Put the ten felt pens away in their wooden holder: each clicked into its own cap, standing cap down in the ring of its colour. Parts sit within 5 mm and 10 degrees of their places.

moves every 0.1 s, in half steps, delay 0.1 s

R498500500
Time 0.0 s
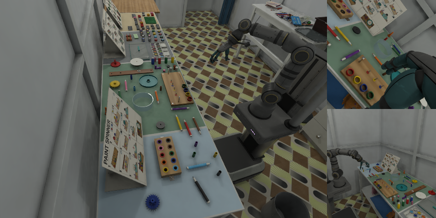C548 R591642483500600500405500470080t513490603i518589604m503590605e673603442

R498496500
R498484500e500484500
R498468500e500466500
R498450500e500450500
R498436500e500446500
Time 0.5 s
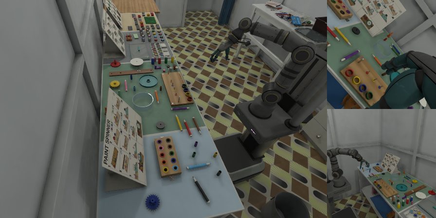C548 R591640483500600500405500470080t513490603i518589604m503590605e673601442

R498434500e498446500
R498438500e500446500
R498444500e500446500
R498448500e500446500
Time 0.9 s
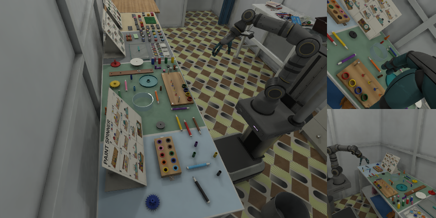C548 R591629483500600500405500470080t513490603i518589604m503590605e673592442

R498448500e500446500
R498448500e500446500
R498448502e500446500
R500454502e500446500
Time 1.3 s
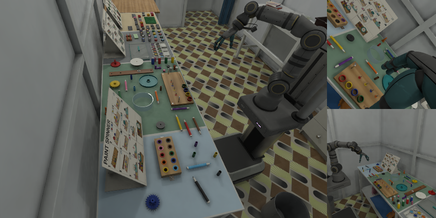C548 R591620483500600500405500470080t513490603i518589604m503590605e673583442

R498468500e502456500
R498484500
hold
hold
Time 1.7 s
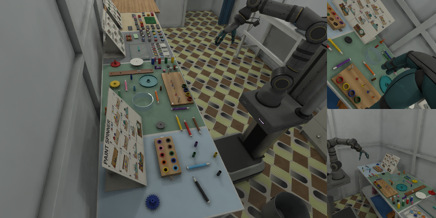C548 R591614483500600500405500470080t513490603i518589604m503590605e673575442

hold
B502499500
B508497498
B517492496
B527487494
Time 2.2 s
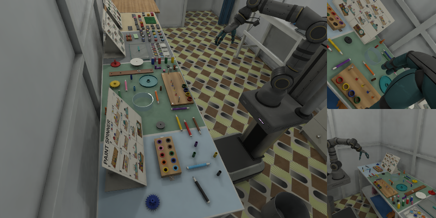C548 R590614483500600500405499470080t513490603i518589604m503590605e672575442

B537483493
B545480491
B552476489
B558473488
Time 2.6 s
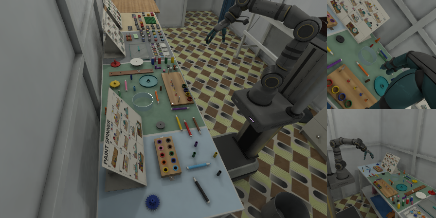C548 R576614486500600500404500472080t513490603i518589604m503590605e657575444

B563471487
B565470486
B566469486
B566469486
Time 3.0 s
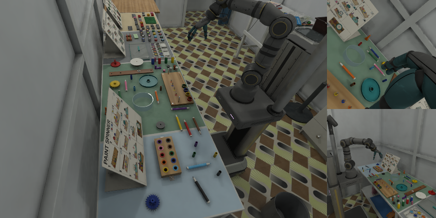C548 R550614494500600500403500475080t513490603i518589604m503590605e630575449

B565470486
B561472487
B556475489
B549478490
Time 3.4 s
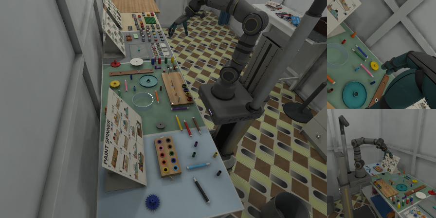C548 R524614503500600500402500479080t513490603i518589604m503590605e602575454

B541481491
B532485493
B523489495
B513494497
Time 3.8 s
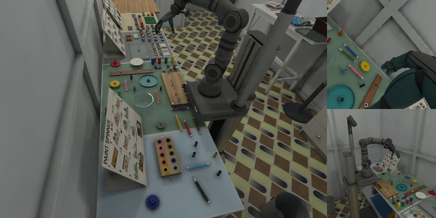C548 R506614509500600500402500481080t513490603i518589604m503590605e583575459

hold
hold
hold
hold
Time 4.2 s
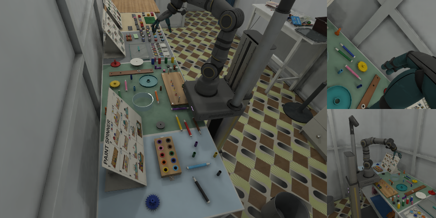C548 R504614510500600500402500482080t513490603i518589604m503590605e580575460

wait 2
Ri501500500
Rm501500500
Ri502500500m502500500
hold
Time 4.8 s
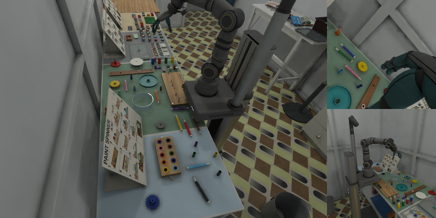C548 R504614510500600500402500482080t513490603i519589604m504590605e580575460

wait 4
R486508502500502500500t500505501i500492501m500494500
R472520507500506500500t500511501i500486501m500489500
R454536511500508500500t500511501i500487501m500488500
R438548515500512500500t500512500i500489500m500488500
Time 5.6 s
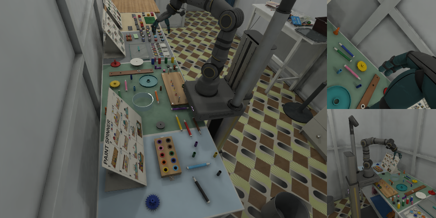C548 R501616511500600500401500484070t513497605i520578606m505582605e579575460

R422562520500516500500t500511500i500489500m500488500
R410576522500518500500t500512500i500490500m500488500
R402586524500520500500t500512500i500489500m500488500
R400592524502520500500t500510500i500495500m500495500
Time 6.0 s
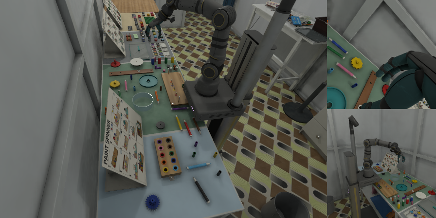C548 R489626514500600499400500492043t513510605i520565606m505567605e572575464

R402594524502520502500t500503500i500496500m500495500
R404596522502518502500t500503500m500497500
R408598522500518502500t500502499i500496499m500497499
R412602522500518502500t501510498i500494499m500495499
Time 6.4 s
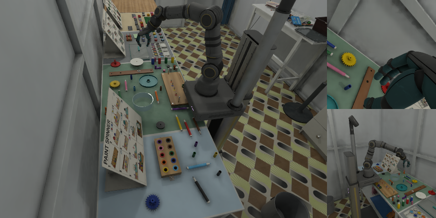C548 R473642518500600500400500503031t513517605i520560606m505561605e559578471

R416606520500518502500t500501500i500499500m500499500
R422610520502516502500t500506499i500498499m500497499
R428614517502514500500t499497501i500503501m500502501
R436620515502512500500i500503500
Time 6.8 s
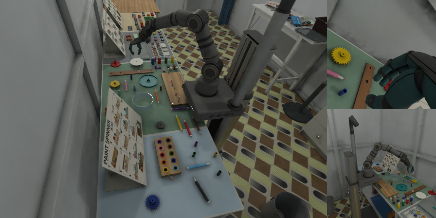C548 R459660521500600499401500513022t513522604i520557605m505558604e545584477

R448622511502510502500m500502501
R462622509502508502500t500498500i500501500
R476608506502506502500
R488592504
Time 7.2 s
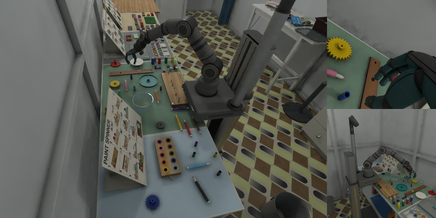C548 R451680523501600500402501518028t512519604i520560605m505560605e534594482

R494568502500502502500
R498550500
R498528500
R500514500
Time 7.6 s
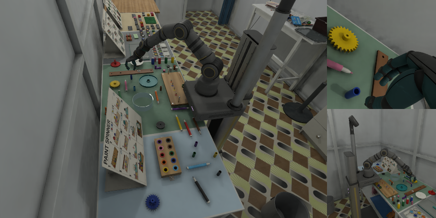C548 R450692523500600500402500520028t512519604i520560605m505560605e530600486

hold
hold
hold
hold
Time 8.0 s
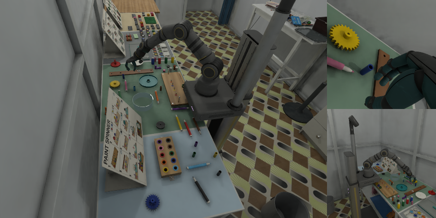C548 R450693524500600500402500520028t512519604i520560605m505560605e530601487

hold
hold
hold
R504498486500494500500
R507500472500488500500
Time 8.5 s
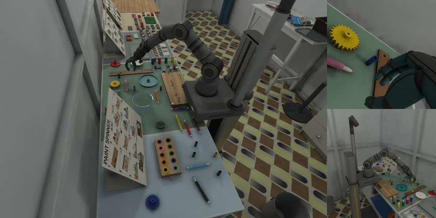C548 R450693524500600500402500520028t512519604i520560605m505560605e530601487

R513500452500478500500
R519500440500472500500
R522498424500466498500
R526498413500460498500
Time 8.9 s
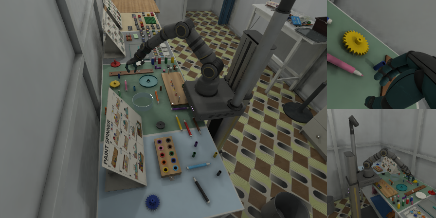C548 R451693517500600500400500510028t512519604i520560605m505560605e533599488

R528498407500458498500
R528500409498458500500
R524500418498462500500
R521500430498468500500
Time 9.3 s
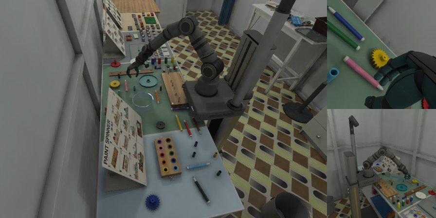C548 R456693502500600501401500486028t512519604i520560605m505560605e537595489

R517500444500474500500
R513500458500480500500
R508500476
hold
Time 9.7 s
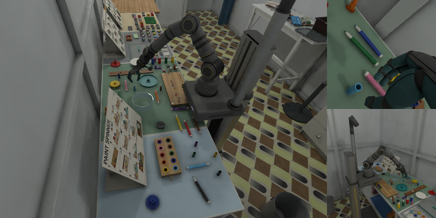C548 R459693492500600501405500470028t512519604i520560605m505560605e540593489

hold
hold
hold
R494508496
R490518492
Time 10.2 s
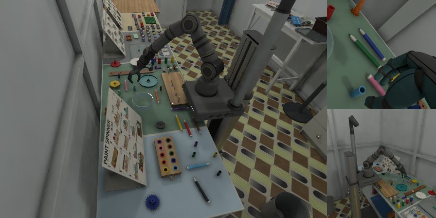C548 R460693491500600500405500468028t512519604i520560605m505560605e540593489

R488530492
R490538494t500502500i500498500m500498500
R494546496498500500500t500504499m500497499
R496548498t500502500i500498500m500497500
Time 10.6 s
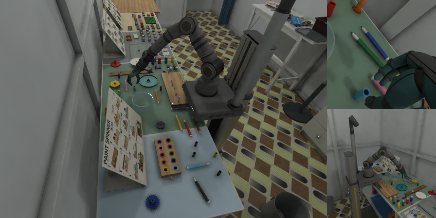C548 R458698489500600500405500468026t513520604i520559605m505559605e537596491

R498542500t500504500i500495500m500495500
R500532500i500495500
Ri500495500m500495500
Rt500503500i500495500m500495500
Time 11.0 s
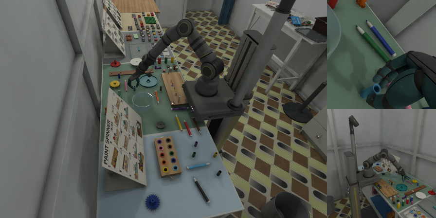C548 R458705489500600499405500468017t513524604i520554605m505554605e535601495

Rt500503500i500495500m500495500
Rt500503500i500494500m500495500
Rt500504500i500494500m500495500
Rt500499500i500497500m500499500
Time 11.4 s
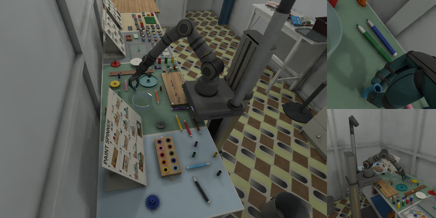C548 R458705489500600499405500468010t513526604i520549606m505549606e535602495

Rt500504499i499498499m500498499
Rt501509497i499497498m500497498
R500492500t501512496i499496497m500496497
R500476498t501511497
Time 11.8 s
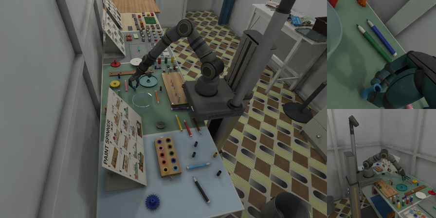C548 R458705489500600499405500468008t513527604i520548606m505547605e535602495

R502454494500498500500i499494498m500495498
R506434484500494500500
R515422464500486498500
R527420437502476498500t501510497e533440441
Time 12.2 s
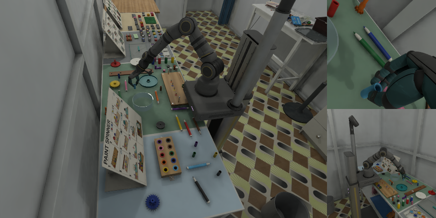C548 R458698488500600499406500466007t513527604i521548605m506547605e537598492

R538428409500468498500e537442441
R546440391500462500500
R552454381500458500500
R554466377500454500500
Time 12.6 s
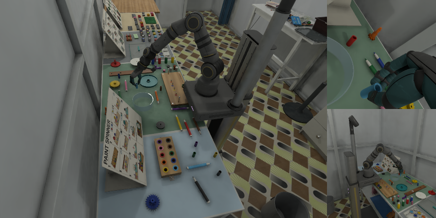C548 R464686473500600500413500450007t513527604i521547605m506547605e543588483

R556476375500454500500
R555482373498454498500
R556486373498454498500
R554490373498454498500
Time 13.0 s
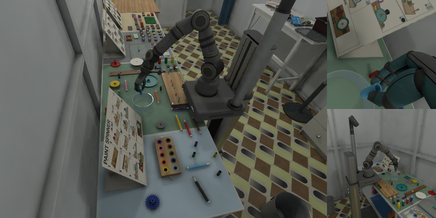C548 R474682452500600500429500429007t513527604i521547605m506547605e548583476

R554494375500454500500
R556496373500454500500
R556496373500454500500
R555498373500454500500
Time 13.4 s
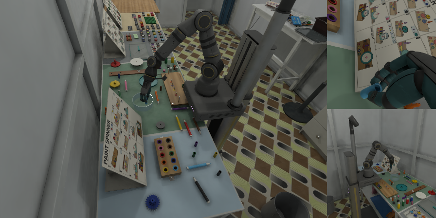C548 R483681431500600501451500413007t513527604i521547605m506547605e549581471

R553500373498454500500
R554502373498454500500
R553504373498454498500
R556504373500454498500
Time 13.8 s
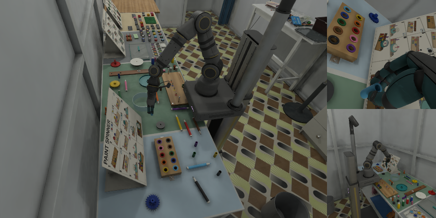C548 R492681409500600500476500403007t513527604i521547605m506547605e546582467

R556506375500454500500
R556506375500454500500
R554510375498454500500
R554510375498454500500
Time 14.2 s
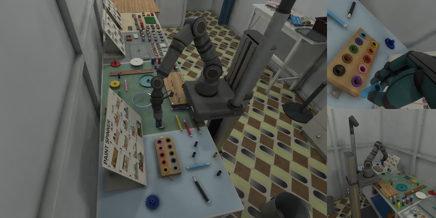C548 R502682388500600501503501400007t513527604i521547605m506547605e540585460

R554512375498454500500
R556512375498454500500
R554516375500456500500
R554518377500456500500
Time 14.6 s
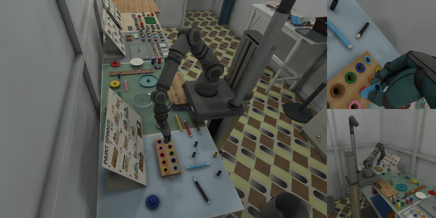C548 R511684367500600501529500404007t513527604i521547605m506547605e533592449

R548520389500460502500
R542520407498466502500
R531522431498474502500
R521522454498482500500t502510497
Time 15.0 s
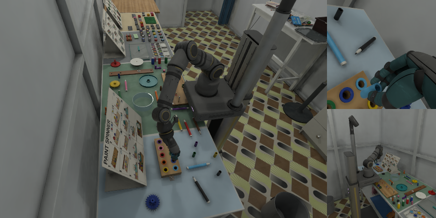C548 R519688348500600501550501414007t513527604i521547605m506547605e529602434

R511520474
hold
R500504498
R500500500498500500500
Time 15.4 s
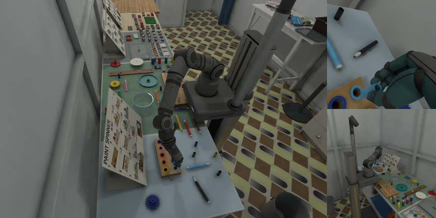C548 R521691343500600501555501417007t514527604i521548605m506547605e528607428

hold
R500498502
R500498502
R502504500498500498500
R506514498498500496500
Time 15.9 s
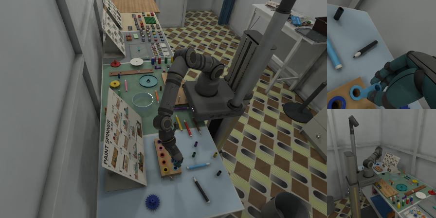C548 R521691343500600500556500417007t514527604i521548605m506547605e528607428

R508522496496500496500
R506528496498500496500
R504532498
R502536500
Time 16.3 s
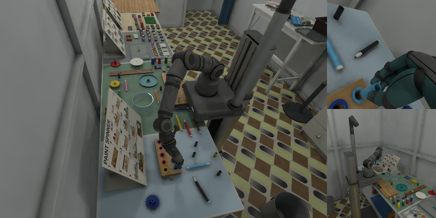C548 R522695342502600499556498417007t514527604i521548605m506547605e527610428

R500536502
R500534502498500500500
R500526502
R500516502t501508498i499495499m499497499
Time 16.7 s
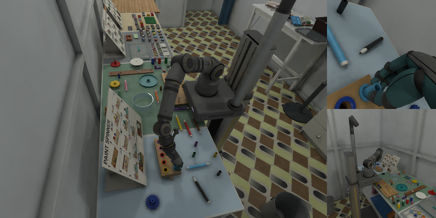C548 R522701342502600499556497417007t514527604i521548605m506547605e526614426

Rt500503500i500498500m500499500
Rt500499500i500501500m500501500
Rt500499500
Rt500498499i500502499m500502499
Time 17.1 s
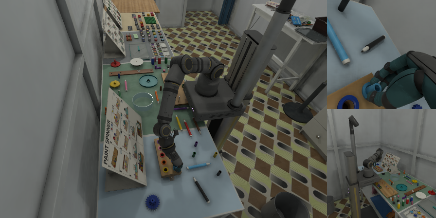C548 R523702342502600498556497417010t513526605i521548606m506548606e525615426

Rt500498500i500503500m500503500
Rt500494500i500508500m500508500
Rt500492500i499510500m500511500
Rt500495500m500508500
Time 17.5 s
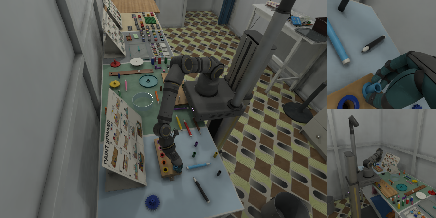C548 R523702342502600498556497417019t513522604i521554606m506553605e525615426

Rt499498500
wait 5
R498498504
hold
hold
